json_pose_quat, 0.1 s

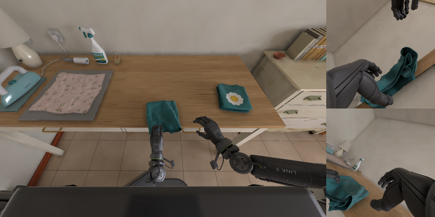R 369 -158 916, 60 44 -67, 63 25 73, 40, tips 13 13 105, 18 66 105, 4 66 106, -11 67 102, -24 68 92. L 394 13 808, 89 -5 -45, -45 -4 -89, 60, tips 12 -3 105, 18 -75 105, 4 -76 105, -11 -76 102, -23 -77 91. Base. Head 0 54. Camera 124 -2 1404, 58 0 -81, 0 -100 0
{"right": {"position": [0.369, -0.158, 0.916], "rotation": [0.150, 0.480, 0.777, 0.379], "gripper": 0.040, "thumb": [0.013, 0.013, 0.105], "index": [0.018, 0.066, 0.105], "middle": [0.004, 0.066, 0.106], "ring": [-0.011, 0.067, 0.102], "little": [-0.024, 0.068, 0.092]}, "left": {"position": [0.394, 0.013, 0.808], "rotation": [0.350, -0.604, 0.599, -0.392], "gripper": 0.060, "thumb": [0.012, -0.003, 0.105], "index": [0.018, -0.075, 0.105], "middle": [0.004, -0.076, 0.105], "ring": [-0.011, -0.076, 0.102], "little": [-0.023, -0.077, 0.091]}, "base": [0.000, 0.000, 0.000], "head": [-0.002, 0.950]}

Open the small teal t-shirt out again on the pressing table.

{"right": {"position": [0.376, -0.168, 0.926], "rotation": [0.140, 0.465, 0.799, 0.353], "index": [0.018, 0.065, 0.106], "ring": [-0.011, 0.066, 0.102], "little": [-0.023, 0.068, 0.092]}, "left": {"position": [0.408, 0.005, 0.807], "rotation": [0.349, -0.604, 0.600, -0.392], "thumb": [0.013, -0.003, 0.104], "index": [0.018, -0.076, 0.105]}}
